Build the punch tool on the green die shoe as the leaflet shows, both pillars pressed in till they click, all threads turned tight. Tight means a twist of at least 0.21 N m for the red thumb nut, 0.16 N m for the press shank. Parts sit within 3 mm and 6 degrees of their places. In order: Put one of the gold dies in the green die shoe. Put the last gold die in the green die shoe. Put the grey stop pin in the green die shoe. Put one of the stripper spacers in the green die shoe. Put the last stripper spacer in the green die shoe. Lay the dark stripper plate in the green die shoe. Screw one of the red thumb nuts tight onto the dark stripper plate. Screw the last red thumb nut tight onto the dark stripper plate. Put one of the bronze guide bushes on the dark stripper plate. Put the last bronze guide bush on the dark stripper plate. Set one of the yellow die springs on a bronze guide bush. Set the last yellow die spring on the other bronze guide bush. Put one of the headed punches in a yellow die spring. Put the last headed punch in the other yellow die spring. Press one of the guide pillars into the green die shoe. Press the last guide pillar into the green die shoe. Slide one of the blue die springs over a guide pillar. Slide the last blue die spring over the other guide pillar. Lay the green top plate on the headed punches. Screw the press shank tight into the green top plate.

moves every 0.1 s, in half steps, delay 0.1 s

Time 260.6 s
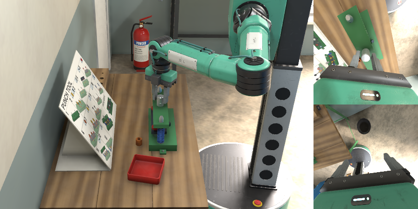C532 R510658754500600500515500599110e565617826 L506703583500600500590500456036e573640518

L501498502499378498500
L501498502500378500500
L503498500498378501500
L503498500498378501500
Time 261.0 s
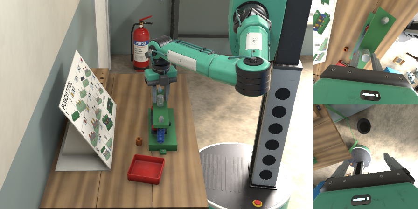C532 R509658754500600500515500599110e565617826 L506703583501600501591499542036e572641518

L501498502500378500500
L503498500500376500500
L503498500500376500500
L503498500500378500500
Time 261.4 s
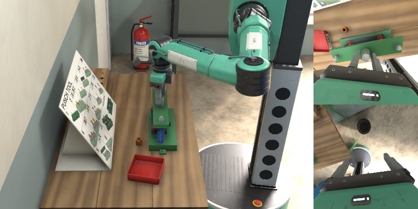C532 R509658754500600500515500599110e565617826 L506703583500600500524500597036e572641518

L503498500499378498500
L503500500499378498500
L501500502500378500500
L501498502498378501500
